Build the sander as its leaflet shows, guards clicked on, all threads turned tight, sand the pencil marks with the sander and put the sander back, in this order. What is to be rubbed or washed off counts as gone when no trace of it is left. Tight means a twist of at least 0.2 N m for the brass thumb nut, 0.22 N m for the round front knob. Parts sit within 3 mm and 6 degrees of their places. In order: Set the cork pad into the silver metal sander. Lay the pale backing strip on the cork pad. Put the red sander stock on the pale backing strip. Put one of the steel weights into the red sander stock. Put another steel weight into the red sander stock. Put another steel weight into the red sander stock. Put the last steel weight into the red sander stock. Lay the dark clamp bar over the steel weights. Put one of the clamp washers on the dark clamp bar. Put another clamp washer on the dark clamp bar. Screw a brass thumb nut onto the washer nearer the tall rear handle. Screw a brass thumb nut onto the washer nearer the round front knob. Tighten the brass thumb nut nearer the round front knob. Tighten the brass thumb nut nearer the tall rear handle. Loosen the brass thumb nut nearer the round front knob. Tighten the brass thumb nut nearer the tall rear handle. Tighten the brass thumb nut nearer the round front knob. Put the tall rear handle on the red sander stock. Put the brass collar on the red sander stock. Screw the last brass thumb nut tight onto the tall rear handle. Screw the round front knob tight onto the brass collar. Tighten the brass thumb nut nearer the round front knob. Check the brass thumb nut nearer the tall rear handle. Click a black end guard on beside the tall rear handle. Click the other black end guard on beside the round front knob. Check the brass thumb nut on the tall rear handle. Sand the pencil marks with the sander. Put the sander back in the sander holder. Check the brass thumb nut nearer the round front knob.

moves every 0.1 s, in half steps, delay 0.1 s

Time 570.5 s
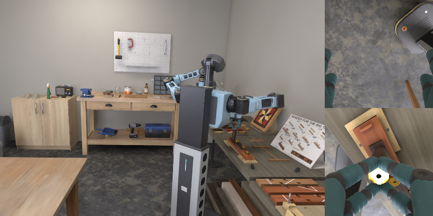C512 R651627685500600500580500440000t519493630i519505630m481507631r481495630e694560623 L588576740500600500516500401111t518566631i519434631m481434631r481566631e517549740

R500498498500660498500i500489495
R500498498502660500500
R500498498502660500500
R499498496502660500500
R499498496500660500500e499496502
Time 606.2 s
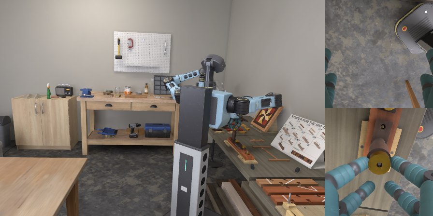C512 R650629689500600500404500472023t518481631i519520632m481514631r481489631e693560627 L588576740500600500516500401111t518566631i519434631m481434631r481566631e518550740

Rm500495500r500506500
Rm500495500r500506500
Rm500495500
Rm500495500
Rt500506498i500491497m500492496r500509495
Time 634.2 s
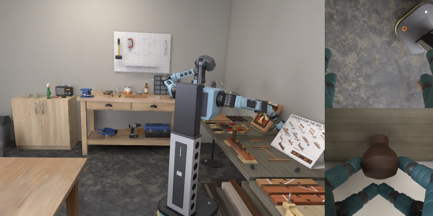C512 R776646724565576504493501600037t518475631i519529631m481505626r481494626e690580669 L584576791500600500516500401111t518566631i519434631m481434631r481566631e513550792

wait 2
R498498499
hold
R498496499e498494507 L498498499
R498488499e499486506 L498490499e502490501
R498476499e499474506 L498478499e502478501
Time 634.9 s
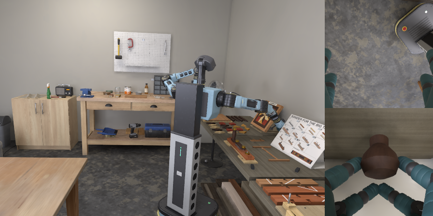C512 R776645724565576504493501600037t518475631i519529631m481505626r481494626e690578669 L584576791500600500516500401111t518566631i519434631m481434631r481566631e513550792

R498462499e499464504 L498464499e502464501
R498450499e499454504 L498450499e504454501
R497438497e500448500 L498438499e506448501
R497438497e500446500 L498438499e507446502
R498436499e500446502 L498440499e504444501
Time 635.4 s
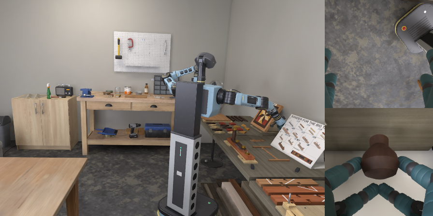C512 R776637724565576504493501600037t518475631i519529631m481505626r481494626e691569668 L584568791500600500516500401111t518566631i519434631m481434631r481566631e513541792

R498444499e499448504 L500446498e504448501
R498450499e499454504 L500452498e502452501
R498452499e499456504 L498454499e502454501
R498454499e497458505 L498456499e502456501
R497452497e497456505 L498454499e502454501
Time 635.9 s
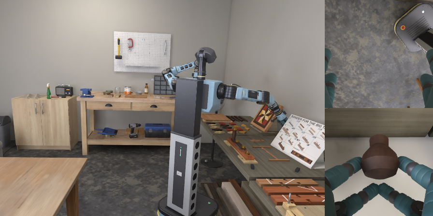C512 R776627724565576504493501600037t518475631i519529631m481505626r481494626e691559668 L584557791500600500516500401111t518566631i519434631m481434631r481566631e513531792

R497448497e499452504 L498450499e502450501
R497446497e499450504 L498448499e502448501
R498446499e499450504 L498446499e502448501
R496450499e498454507 L497450497e502450501
R496446499e499450504 L498446499e502446501
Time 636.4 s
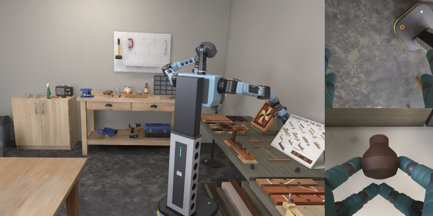C512 R776617724565576504493501600037t518475631i519529631m481505626r481494626e691550668 L584547791500600500516500401111t518566631i519434631m481434631r481566631e513521792

R498446499e497450505 L498448499e502446501
R498444499e499448504 L498446499e502446501
R498446499e497450505 L497448497e502450501
R498448499e499452504 L498450499e502450501
R497452497e497454505 L498454499e502452501
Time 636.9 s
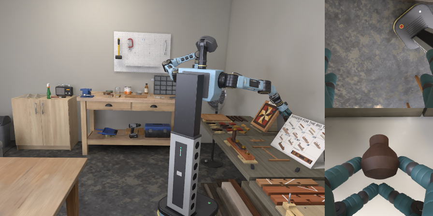C512 R776607724565576504493501600037t518475631i519529631m481505626r481494626e691539668 L584537791500600500516500401111t518566631i519434631m481434631r481566631e513511792

R497448497e499452504 L498448499e504448501
R498448499e497452505 L498448499e502450501
R498448499e499452504 L498448499e503450503
R496452499e498454507 L498454499e502452501
R496460499e496458509 L498462499e500454502
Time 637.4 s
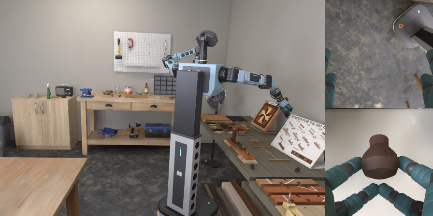C512 R776597724565576504493501600037t518475631i519529631m481505626r481494626e691530668 L584527791500600500516500401111t518566631i519434631m481434631r481566631e513501792

R496472499e496470509 L498474499e500466502
hold
hold
hold
R498496499
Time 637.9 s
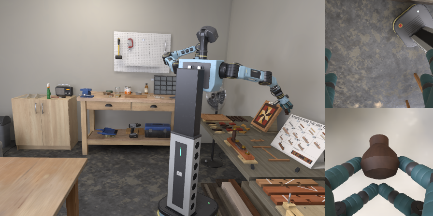C512 R776593724565576504493501600037t518475631i519529631m481505626r481494626e691526669 L584524792500600500516500401111t518566631i519434631m481434631r481566631e513497792

hold
R497496497 L497498497
R499496496500498500500
R517496492500484502500
R532496488500466502500
R513506495502438501500
R475518506502414500500
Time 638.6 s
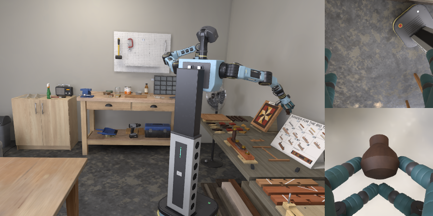C512 R779593724562577513478501598037t518475631i519529631m481505626r481494626e691526667 L584523792500600500516500401111t518566631i519434631m481434631r481566631e513497792

R425534523502394500500
R387542534502384500500
R362550540502380501500
R350554541502380501500
R344558535502382501500
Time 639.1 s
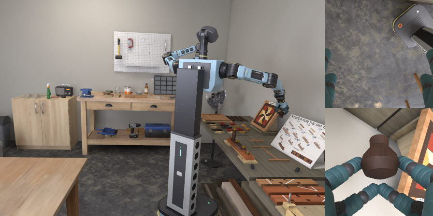C512 R759603731536578552418500557037t518475631i519529631m481505626r481494626e692530650 L584523791500600500516500401111t518566631i519434631m481434631r481566631e513497792

R340564521504384501500
R341570498505392503500
R341574475505402503500
R347578449503418503500
R352580427502432501500
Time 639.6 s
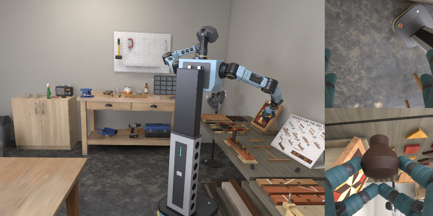C512 R728617731493577563400499490037t518475631i519529631m481505626r481494626e688539643 L584523791500600500516500401111t518566631i519434631m481434631r481566631e513497792

R362580408500446502500
R368582399500454502500
R373582393499458502500
R374582391499460502500
R379576396499464502500
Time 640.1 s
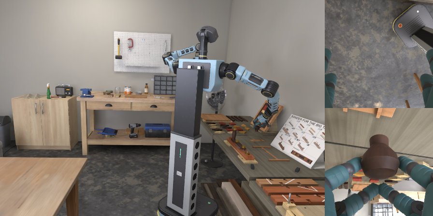C512 R702633712473577558409499459037t518475631i519529631m481505626r481494626e684542631 L584523791500600500516500401111t518566631i519434631m481434631r481566631e513497792

R390570406500468502500
R416560428500474502500
R444550450500480502500
R469532473
hold
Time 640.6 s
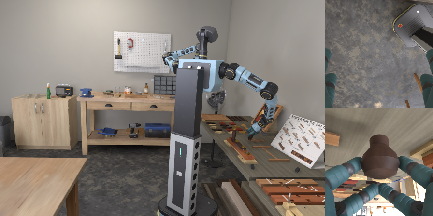C512 R686645698463577552417499444037t518475631i519529631m481505626r481494626e681545627 L584523791500600500516500401111t518566631i519434631m481434631r481566631e513497792

hold
R498500499
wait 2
R498510499
R498520499
R498526499
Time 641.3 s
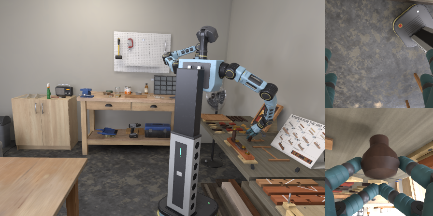C512 R686647698463577552418498443037t518475631i519529631m481505626r481494626e680546627 L584523791500600500516500401111t518566631i519434631m481434631r481566631e513497792

R498524500
R500518498
hold
hold
hold
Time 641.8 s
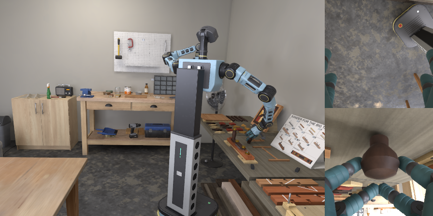C512 R686651698462577552418498443037t518475631i519529631m481505626r481494626e679549629 L584523791500600500516500401111t518566631i519434631m481434631r481566631e513497792

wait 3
R498502500
R498506500
R498508500
R500510500
R500510498
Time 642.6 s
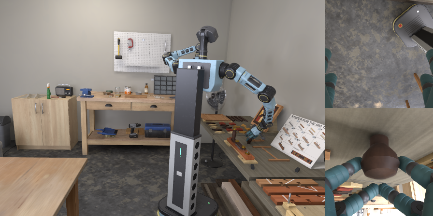C512 R686652698463577552418498443037t518475631i519529631m481505626r481494626e679550630 L584523791500600500516500401111t518566631i519434631m481434631r481566631e513497792

R498510499
R498498499
hold
hold
hold
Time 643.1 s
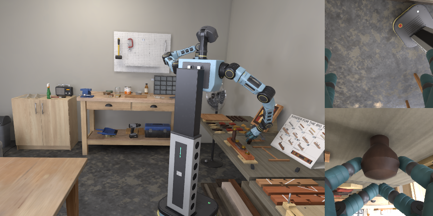C512 R686653698463577552418498443037t518475631i519529631m481505626r481494626e679551630 L584523791500600500516500401111t518566631i519434631m481434631r481566631e513497792

hold
hold
hold
R500502498
R499506496
R499510496
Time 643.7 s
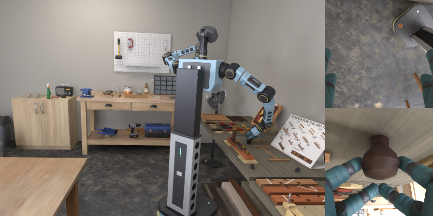C512 R686653698463577552418498443037t518475631i519529631m481505626r481494626e679551630 L584523791500600500516500401111t518566631i519434631m481434631r481566631e513497792

R498498499
R498498499
hold
hold
R500498498
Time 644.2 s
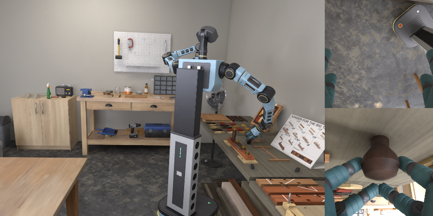C512 R686653698463577552418498443037t518476630i519528631m481505626r481494626e679551630 L584523791500600500516500401111t518566631i519434631m481434631r481566631e513497792

hold
hold
R498502499
R500506498
R499508496
R498498499
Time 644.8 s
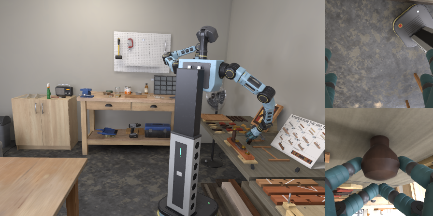C512 R686653698463577552418498443037t518476630i519528631m481505626r481494626e678551630 L584523791500600500516500401111t518566631i519434631m481434631r481566631e513497792

R498498499t501517495
hold
hold
hold
hold
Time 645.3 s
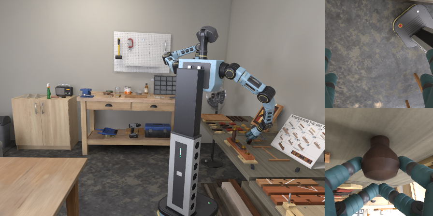C512 R686653698463577552418498443037t519476630i519528631m481505626r481494626e679551630 L584523791500600500516500401111t518566631i519434631m481434631r481566631e513497792

Rt500513496i500477493m500494497r500506497
Rt500505499i500492498m500498499r500502499
Rt500499500i500501500m500501500r500499500
Rt500497500i500503500m500503500r500497500
Rt500495500i500505500m500505500r500495500
Rt500484500i500515500m500526504r500476504
Rt500487501i500513500m500527505r500474505
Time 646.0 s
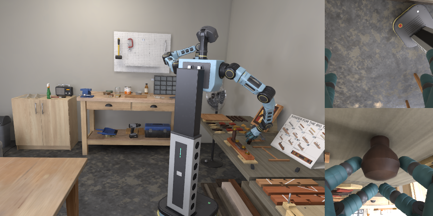C512 R686653698463577552418498443045t519471631i519533631m481509626r481490626e679551630 L584523791500600500516500401111t518566631i519434631m481434631r481566631e513497792

Rt500493500i500506500m500525504r500477504
Ri500498499r500486501
Ri500496500m500508501r500493501
Rm500504500r500496500
hold
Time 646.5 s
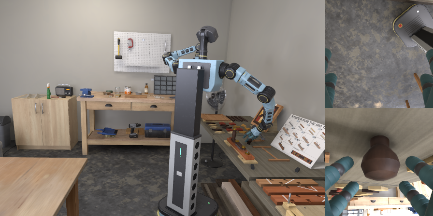C512 R686653698463577552418498443061t519462631i519539631m481537631r481463631e679551630 L584523791500600500516500401111t518566631i519434631m481434631r481566631e513497792

hold
R500490498
R500478498
R500462498
R498450500500498498500
R496448507494484491500
